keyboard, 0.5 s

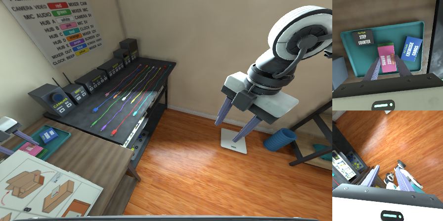R 199 302 199, 0 100 1, 50 1 -87, 60. L -657 511 224, 0 100 0, 29 0 96, 53. Base. Head 0 47. Camera 1356, 0 73 68, 100 0 0

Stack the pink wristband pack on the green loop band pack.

L> f9 w1 z15
